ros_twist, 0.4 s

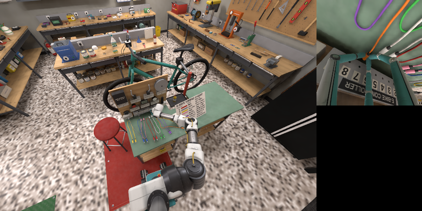R 733 -161 22, 44 20 -88, -28 96 8, 5, tips 0 -19 198, 3 2 200, -5 1 200. Base. Camera 13 -31 1167, 57 -17 -81, -30 -95 -1

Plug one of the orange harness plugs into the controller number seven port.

twist: {linear: {x: 0.008, y: 0.004, z: 0.045}, angular: {x: -0.11, y: -0.05, z: -0.28}}
gripper: {position: 0.016}
thumb: {thumb_x: 0.000, thumb_y: 0.000, thumb_z: 0.000}
index: {index_x: 0.000, index_y: 0.000, index_z: 0.000}
middle: {middle_x: 0.000, middle_y: 0.000, middle_z: 0.000}
cmd_vel: {linear: {x: 0.000, y: 0.000}, angular: {z: 0.000}}
